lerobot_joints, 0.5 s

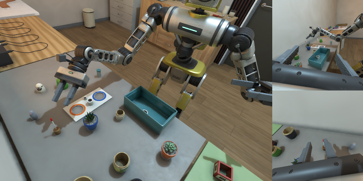R joints 43 10 -3 76 -154 62 -18, 697 -224 159, 82 24 -52, 30 -95 3, 36. L joints -10 36 46 120 -53 89 -68, 316 293 277, 37 -93 -7, -89 -33 -33, 110. Torso joints 353. Base. Camera 854 175 572, -64 -36 -68, -57 81 10
{"right_j1.pos": 43.0, "right_j2.pos": 9.8, "right_j3.pos": -2.8, "right_j4.pos": 76.1, "right_j5.pos": -154.5, "right_j6.pos": 62.1, "right_j7.pos": -17.6, "right_grip.pos": 33, "left_j1.pos": -9.5, "left_j2.pos": 35.9, "left_j3.pos": 45.6, "left_j4.pos": 119.6, "left_j5.pos": -52.8, "left_j6.pos": 88.6, "left_j7.pos": -68.0, "left_grip.pos": 100, "t1.pos": 353.1, "forward.pos": 0.0, "left.pos": 0.0, "turn_left.pos": 0.0}

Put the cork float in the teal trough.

{"right_j1.pos": 49.1, "right_j2.pos": 12.9, "right_j3.pos": -9.7, "right_j4.pos": 64.8, "right_j5.pos": -153.2, "right_j6.pos": 56.1, "right_j7.pos": -10.9, "right_grip.pos": 33, "left_j1.pos": -9.5, "left_j2.pos": 35.9, "left_j3.pos": 45.6, "left_j4.pos": 119.6, "left_j5.pos": -52.8, "left_j6.pos": 88.6, "left_j7.pos": -67.9, "left_grip.pos": 100, "t1.pos": 352.8, "forward.pos": -0.1, "left.pos": 0.0, "turn_left.pos": 0.0}
